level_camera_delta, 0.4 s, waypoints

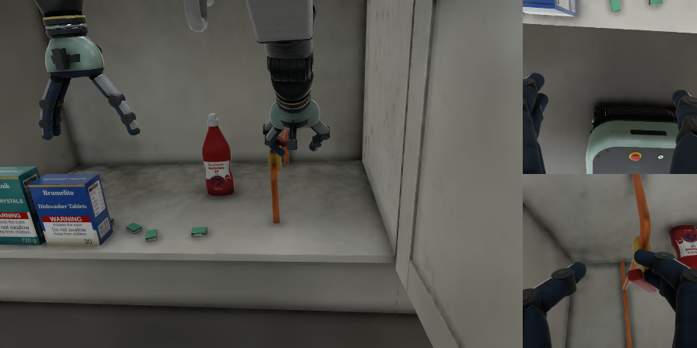R 57 247 764, 7 76 64, -99 0 11, 54, tips 0 -33 145, 12 33 147, -12 43 147. L -301 152 639, 0 100 0, 99 0 -12, 126, tips 0 75 145, 12 -74 147, -12 -74 147. Camera 611, -3 37 93, 100 7 0

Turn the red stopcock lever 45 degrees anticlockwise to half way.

R510500504500501500481t500500500i500501499m500472496 L500500500
